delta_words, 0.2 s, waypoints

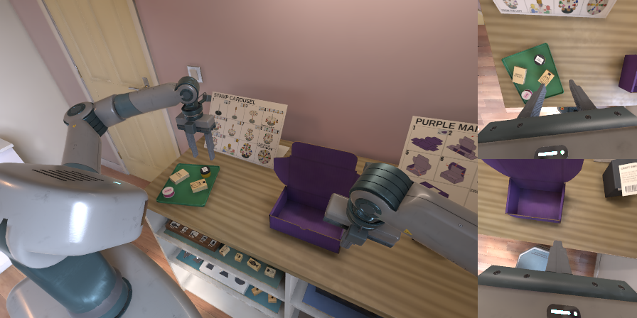R 201 558 354, 4 96 28, 87 10 -49, 0. L -191 573 765, 1 100 0, 93 -1 -38, 61. Base. Camera 755, -6 62 78, 99 10 0

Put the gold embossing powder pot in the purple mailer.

R left 1 tipaway 0 L left 64 up 14 away 36 ccw 2 open 5 B500500500
